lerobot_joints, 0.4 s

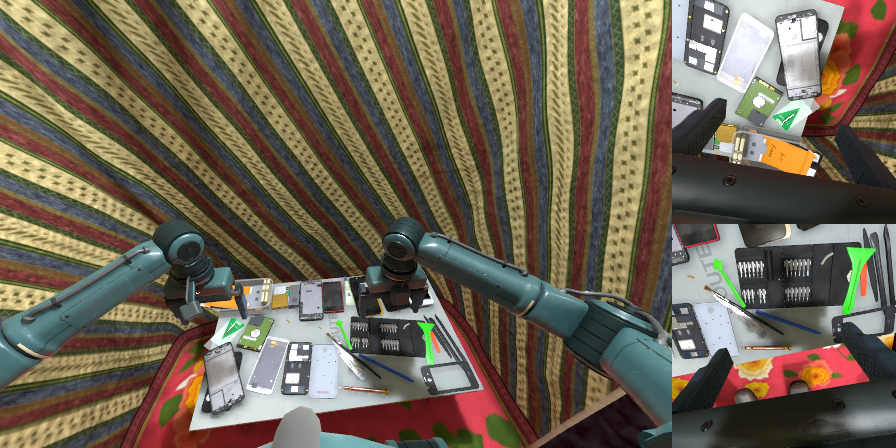R joints 48 36 -59 99 58 -98 52, 450 -170 445, 0 0 -100, 0 -100 0, 110. L joints 50 39 -57 97 61 -98 47, 468 208 460, 0 0 -100, 0 100 0, 110. Torso joints 13. Base. Camera 115 -10 954, 79 -9 -61, -12 -99 0
{"right_j1.pos": 48.4, "right_j2.pos": 35.5, "right_j3.pos": -59.1, "right_j4.pos": 99.3, "right_j5.pos": 57.9, "right_j6.pos": -98.0, "right_j7.pos": 52.2, "right_grip.pos": 100, "left_j1.pos": 50.4, "left_j2.pos": 39.4, "left_j3.pos": -57.2, "left_j4.pos": 96.7, "left_j5.pos": 61.0, "left_j6.pos": -97.7, "left_j7.pos": 46.5, "left_grip.pos": 100, "t1.pos": 12.9, "forward.pos": 0.0, "left.pos": 0.0, "turn_left.pos": 0.0}

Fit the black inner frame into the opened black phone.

{"right_j1.pos": 47.3, "right_j2.pos": 38.2, "right_j3.pos": -60.1, "right_j4.pos": 100.6, "right_j5.pos": 58.2, "right_j6.pos": -95.8, "right_j7.pos": 44.4, "right_grip.pos": 95, "left_j1.pos": 49.3, "left_j2.pos": 38.9, "left_j3.pos": -56.0, "left_j4.pos": 95.5, "left_j5.pos": 62.4, "left_j6.pos": -98.2, "left_j7.pos": 50.4, "left_grip.pos": 85, "t1.pos": 13.0, "forward.pos": -0.1, "left.pos": 0.0, "turn_left.pos": 0.0}
